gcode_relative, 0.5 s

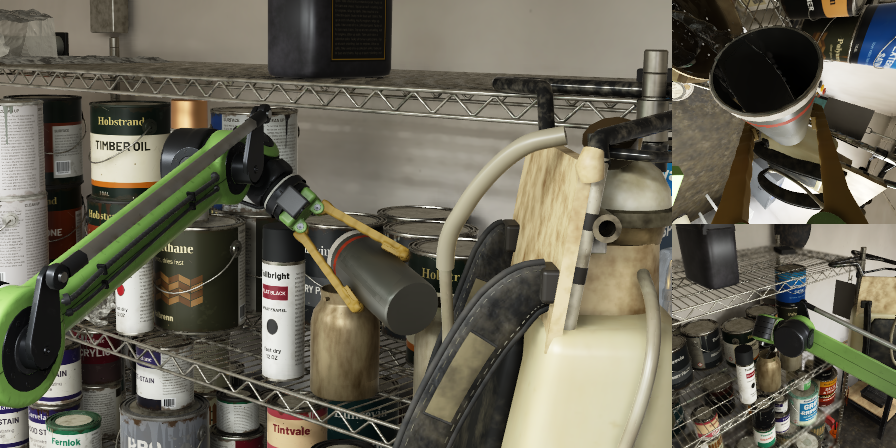R 756 43 1666, 27 -76 -59, 56 -38 74, 78. Camera -363 -938 1990, 72 68 -17, 69 -72 1

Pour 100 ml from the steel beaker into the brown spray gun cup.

G91 G1 X0.5 Y1.0 Z2.4 A-2.2 B0.8 C0.0 S69.1
